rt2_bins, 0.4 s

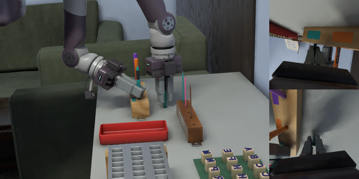R 516 -86 33, 0 0 -100, 98 18 0, 16. L 436 -105 68, 71 -55 -43, 61 79 0, 9. Base. Camera 165 -1286 466, 20 93 -31, 97 -23 -6

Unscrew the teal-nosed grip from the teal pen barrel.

0 128 128 139 128 128 128 180 128 128 128 128 128 128 255 128 128 128
